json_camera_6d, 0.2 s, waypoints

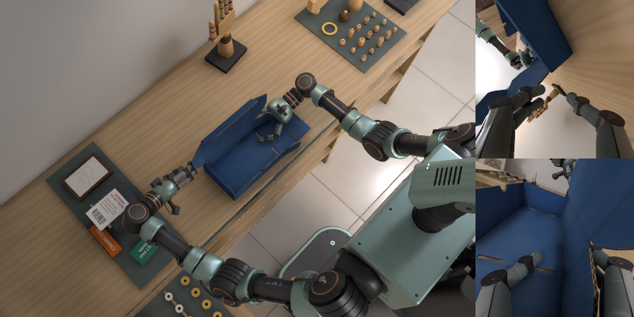R 60 -84 1517, -73 68 10, -69 -72 -10, 47, tips 0 -27 143, 12 39 147, -12 35 147. L -161 32 1380, 51 -56 65, -72 14 68, 33, tips 0 27 145, 12 -22 146, -12 -24 146. Base. Camera 1402, -1 -37 -93
{"right": {"position": [0.060, -0.084, 1.517], "rotation": [-0.005, 0.136, -0.991, -0.686, -0.721, -0.095], "gripper": 0.047, "thumb": [0.000, -0.027, 0.143], "index": [0.012, 0.039, 0.147], "middle": [-0.012, 0.035, 0.147]}, "left": {"position": [-0.161, 0.032, 1.380], "rotation": [0.478, 0.813, 0.332, -0.718, 0.144, 0.681], "gripper": 0.033, "thumb": [0.000, 0.027, 0.145], "index": [0.012, -0.022, 0.146], "middle": [-0.012, -0.024, 0.146]}, "base": [0.000, 0.000, 0.000]}

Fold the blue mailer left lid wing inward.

{"right": {"position": [0.060, -0.080, 1.530], "rotation": [-0.011, 0.154, -0.988, -0.682, -0.724, -0.105], "gripper": 0.053, "thumb": [0.000, -0.034, 0.146], "index": [0.012, 0.037, 0.147], "middle": [-0.012, 0.035, 0.147]}, "left": {"position": [-0.103, 0.030, 1.374], "rotation": [0.568, 0.819, 0.086, -0.635, 0.369, 0.679], "gripper": 0.036, "thumb": [0.000, 0.027, 0.145], "index": [0.012, -0.028, 0.147], "middle": [-0.012, -0.025, 0.146]}, "base": [0.000, 0.000, 0.000]}
